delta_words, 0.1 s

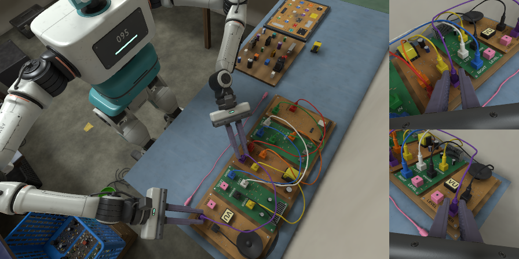R -55 684 48, 82 57 -4, -4 0 -100, 18. L 97 684 248, 25 57 -78, -95 0 -31, 18. Base. Camera 745, -9 89 45, 100 10 0

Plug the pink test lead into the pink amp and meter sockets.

R left 13 up 13 ccw 1 tipleft 1 L left 3 up 14 away 15 tipaway 1 B500500500
